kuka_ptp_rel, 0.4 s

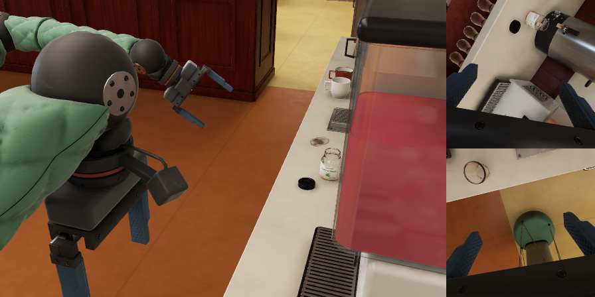R joints 103 24 -72 94 -76 112 -105, 726 11 387, 0 0 -100, 0 -100 0, 110. L joints 59 115 -55 121 73 -43 -40, 575 742 257, 76 21 -62, 53 34 77, 110. Torso joints 625. Camera 961 -311 738, -29 83 -48, 95 32 0

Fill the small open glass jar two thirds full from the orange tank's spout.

R: PTP_REL {A1 0.10, A2 0.00, A3 0.06, A4 -0.01, A5 0.08, A6 0.07, A7 0.05}
L: PTP_REL {A1 -2.26, A2 -5.70, A3 -6.08, A4 -7.82, A5 -21.42, A6 15.11, A7 -13.40}
SET_torso({t1 -0.8})
